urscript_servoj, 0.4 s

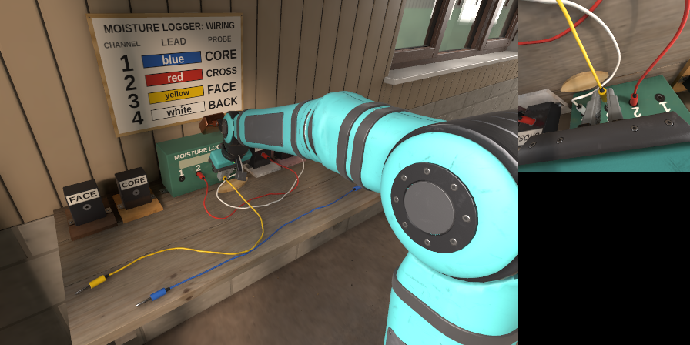R joints -10 3 107 7 40 -14, 769 142 68, 47 17 -87, -34 94 0, 12. Camera -2 241 540, 83 -23 -51, -25 -97 2
servoj([-0.1711, 0.0579, 1.8644, 0.1301, 0.7056, -0.2497])
rq_move(226)

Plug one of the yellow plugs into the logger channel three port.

servoj([-0.1707, 0.0801, 1.8414, 0.1333, 0.6991, -0.2525])
rq_move(254)
